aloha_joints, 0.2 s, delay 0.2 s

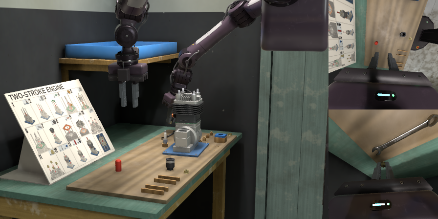R joints 76 45 -122 54 -34 0 -44, 597 -473 67, 30 -16 -94, 46 89 0, 12. L joints 102 28 -120 90 -60 13 -114, 522 117 233, 0 -11 -99, -100 -5 0, 26. Torso joints 860. Base. Camera -92 1473 475, 34 -92 -17, -94 -35 0
[1.781, 0.490, -2.092, 1.575, -1.045, 0.225, -1.991, 0.24, 1.321, 0.794, -2.134, 0.949, -0.598, -0.006, -0.760, 0.11, 0.860, 0.000, 0.000, 0.000]

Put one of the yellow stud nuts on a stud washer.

[1.793, 0.494, -2.087, 1.580, -1.055, 0.234, -1.990, 0.24, 1.534, 1.173, -2.142, 1.487, -0.632, -0.076, -1.271, 0.00, 0.853, 0.000, 0.000, 0.000]
